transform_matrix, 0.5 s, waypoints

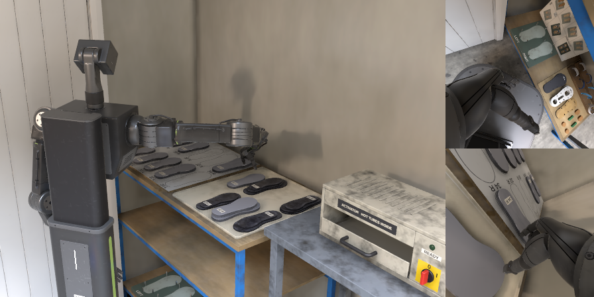R 525 -454 897, 24 -17 -96, 59 81 0, 44, tips 13 1 106, 13 79 107, 6 37 61, -8 33 55, -18 32 50. L 155 10 471, -3 -88 -48, -53 -39 75, 81, tips 13 10 103, 18 -89 104, 3 -90 105, -10 -90 102, -24 -88 86. Base. Camera -1580 -990 1804, 89 28 -36, 30 -95 0
right matrix: -0.773 0.588 0.241 0.525 0.562 0.809 -0.171 -0.454 -0.295 0.003 -0.955 0.897; gripper: 0.044; thumb: 0.013 0.001 0.106; index: 0.013 0.079 0.107; middle: 0.006 0.037 0.061; ring: -0.008 0.033 0.055; little: -0.018 0.032 0.050
left matrix: 0.847 -0.531 -0.029 0.155 -0.277 -0.394 -0.876 0.010 0.453 0.750 -0.481 0.471; gripper: 0.081; thumb: 0.013 0.010 0.103; index: 0.018 -0.089 0.104; middle: 0.003 -0.090 0.105; ring: -0.010 -0.090 0.102; little: -0.024 -0.088 0.086
base: 0.000 0.000 0.000

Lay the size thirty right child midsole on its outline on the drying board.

right matrix: -0.768 0.588 0.254 0.498 0.558 0.809 -0.185 -0.490 -0.314 -0.001 -0.949 0.895; gripper: 0.050; thumb: 0.013 -0.004 0.105; index: 0.013 0.082 0.106; middle: 0.006 0.037 0.062; ring: -0.008 0.034 0.055; little: -0.018 0.033 0.051
left matrix: 0.846 -0.532 -0.028 0.155 -0.274 -0.389 -0.880 0.011 0.457 0.752 -0.475 0.471; ring: -0.011 -0.090 0.102
base: 0.000 0.000 -0.001
